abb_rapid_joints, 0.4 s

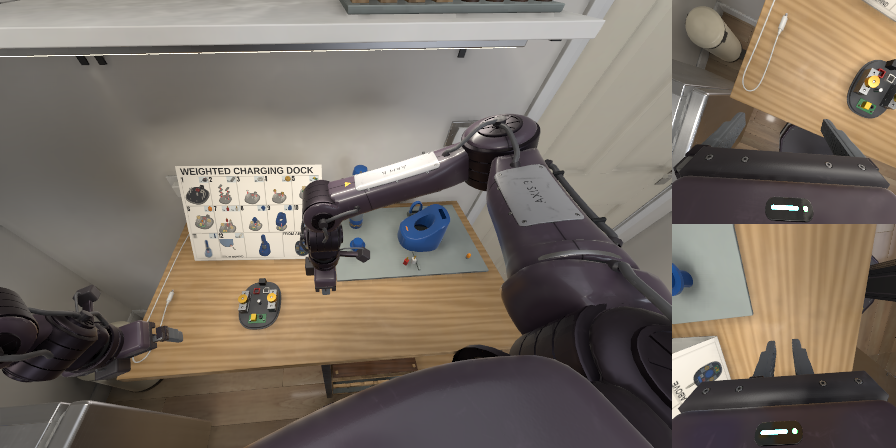R joints 93 35 -112 108 -69 -4 92, 422 -129 91, -1 1 -100, -94 35 1, 23. L joints 115 67 -132 127 -61 -15 145, 412 270 135, 24 0 -97, 0 -100 0, 110. Torso joints 871. Base. Camera 129 -30 680, 61 -27 -75, -40 -92 0
T_ROB_R: MoveAbsJ [92.9,35.3,-112.3,108.0,-69.1,-3.8,91.7], vmax, fine, tool0;
T_ROB_R: g_MoveTo 22.8;
T_ROB_L: MoveAbsJ [114.9,66.8,-131.7,127.4,-61.2,-15.2,145.0], vmax, fine, tool0;
T_ROB_L: g_MoveTo 110.0;
Set_torso [870.7];
Set_base [0.0,0.0,0.0];

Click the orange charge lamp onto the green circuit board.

T_ROB_R: MoveAbsJ [96.5,52.3,-117.5,113.1,-67.8,-4.4,79.1], vmax, fine, tool0;
T_ROB_L: MoveAbsJ [115.1,66.8,-131.6,127.4,-61.5,-15.0,145.2], vmax, fine, tool0;
Set_torso [868.8];
Set_base [0.0,-0.1,0.0];
